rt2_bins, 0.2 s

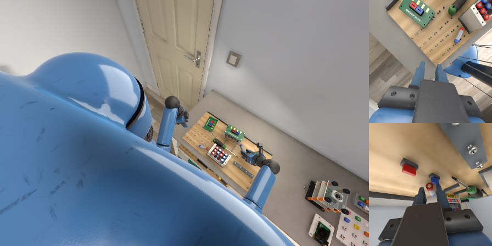R 528 -118 34, 36 45 -82, -79 62 0, 30. L 378 294 156, 20 -25 -95, -79 -61 0, 30. Base. Camera 79 43 874, 36 32 -88, 66 -75 0

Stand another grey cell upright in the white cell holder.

0 128 128 124 128 128 128 175 128 128 128 128 128 128 175 128 128 128
